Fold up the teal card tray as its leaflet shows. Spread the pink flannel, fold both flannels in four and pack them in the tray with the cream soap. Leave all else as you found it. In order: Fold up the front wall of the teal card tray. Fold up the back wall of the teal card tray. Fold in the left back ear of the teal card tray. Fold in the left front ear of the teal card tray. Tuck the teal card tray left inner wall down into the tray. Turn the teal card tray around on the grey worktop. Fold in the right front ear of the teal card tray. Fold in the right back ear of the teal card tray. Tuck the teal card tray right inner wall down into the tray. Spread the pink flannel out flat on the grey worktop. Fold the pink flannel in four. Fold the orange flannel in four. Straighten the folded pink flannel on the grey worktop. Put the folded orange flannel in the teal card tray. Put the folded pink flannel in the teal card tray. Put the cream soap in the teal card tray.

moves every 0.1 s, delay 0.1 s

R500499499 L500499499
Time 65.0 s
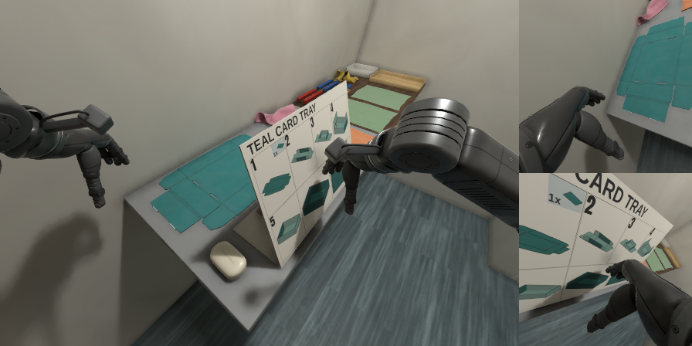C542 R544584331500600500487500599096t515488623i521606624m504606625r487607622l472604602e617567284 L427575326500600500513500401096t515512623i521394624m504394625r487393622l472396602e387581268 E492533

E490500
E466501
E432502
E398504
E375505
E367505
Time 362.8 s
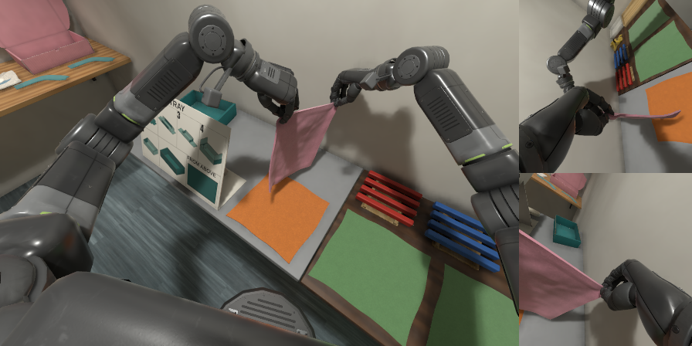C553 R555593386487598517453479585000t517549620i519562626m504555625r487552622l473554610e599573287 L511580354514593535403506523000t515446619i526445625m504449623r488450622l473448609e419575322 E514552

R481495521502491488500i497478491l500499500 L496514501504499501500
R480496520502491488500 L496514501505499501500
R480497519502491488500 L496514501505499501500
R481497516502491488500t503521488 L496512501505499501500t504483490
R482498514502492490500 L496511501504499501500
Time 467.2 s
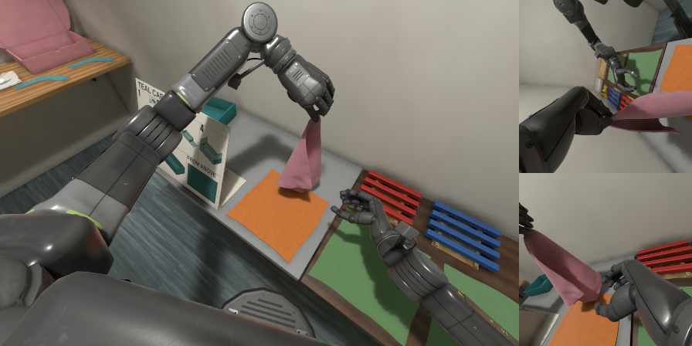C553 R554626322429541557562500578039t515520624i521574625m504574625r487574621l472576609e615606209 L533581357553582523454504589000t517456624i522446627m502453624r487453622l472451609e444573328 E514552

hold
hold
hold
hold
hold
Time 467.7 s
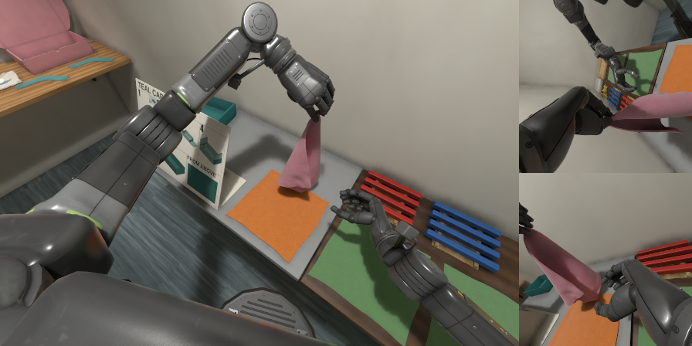C553 R554626322429541557562500578039t515520624i521574625m504574625r487574621l472576609e615606209 L533581357553582523454504589000t517456624i522446627m502453624r487453622l472451609e444573328 E514552

hold
hold
hold
hold
hold
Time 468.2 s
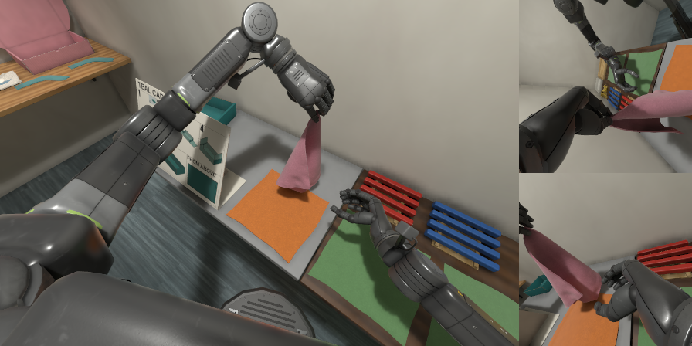C553 R554626322429541557562500578039t515520624i521574625m504574625r487574621l472576609e615606209 L533581357553582523454504589000t517456624i522446627m502453624r487453622l472451609e444573328 E514552

hold
hold
hold
hold
hold
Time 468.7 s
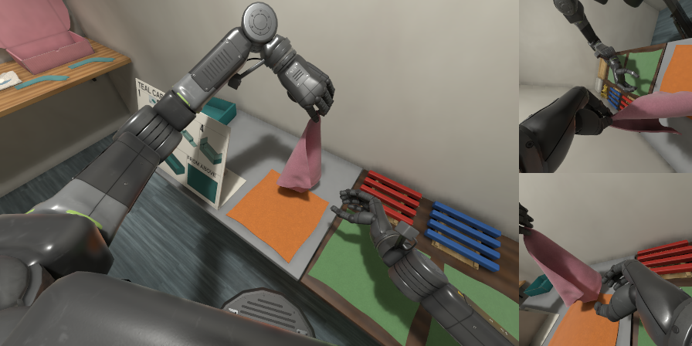C553 R554626322429541557562500578039t515520624i521574625m504574625r487574621l472576609e615606209 L533581357553582523454504589000t517456624i522446627m502453624r487453622l472451609e444573328 E514552

hold
R496499505500497500500
R492500511499494501500
R488502519498489501500
R486503523498486501500
R485503524498485501500
R484502521498487501500
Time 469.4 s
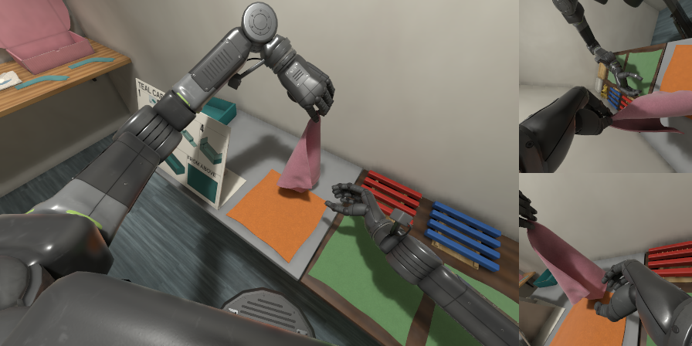C553 R550628328422541547552502585039t515520624i521574625m504574625r487574621l472576609e618603220 L533581357553582523454504589000t517456624i522446627m502453624r487453622l472451609e444573328 E514552

R484502516499491501500
R483502512
R483502510
R483502509e491508516
R484502509e491507514
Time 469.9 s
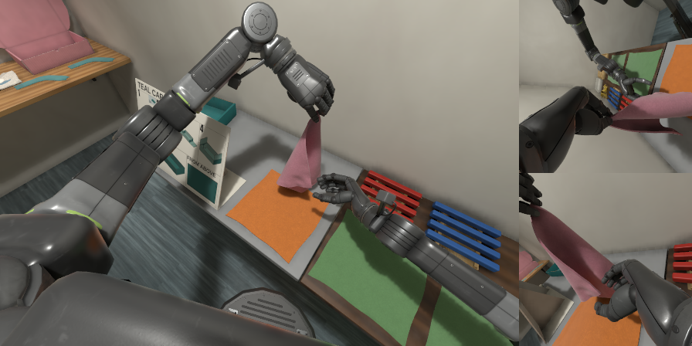C553 R542629335416540535540504591039t515520624i521574625m504574625r487574621l472576609e619602233 L533581356553582523454504589000t517456624i522446627m502453624r487453622l472451609e444573328 E514552

R485502507e491508512
R488501505e492508508
R491501503e494506505
hold
hold
